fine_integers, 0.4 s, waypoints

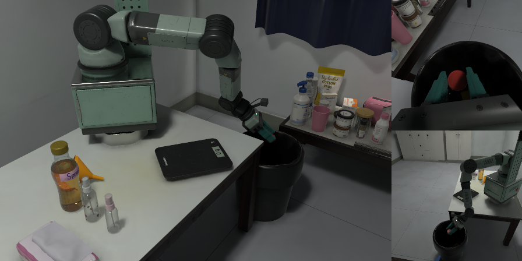R 9 569 349, 20 71 -68, 96 -27 0, 40. Camera 1146 102 1099, -84 13 -52, 15 99 -1
893,56856,34920,-19962,-15104,-8745,3990

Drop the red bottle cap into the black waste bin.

898,56856,34920,-19958,-15103,-8746,7990
